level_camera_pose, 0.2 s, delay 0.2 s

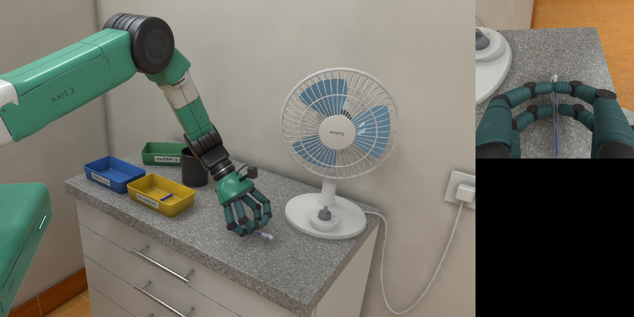R 73 542 804, 56 73 -40, -58 1 -81, 0, tips 18 -8 130, 18 5 130, -18 11 130, -18 -10 131. Camera 573, 2 41 91, 100 -4 0
R518636451556573460442501419000t500500500i500500500m500500500r500500500

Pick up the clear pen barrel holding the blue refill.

R518629451556572460442501419000t500501500i500498499m500497499r500503499
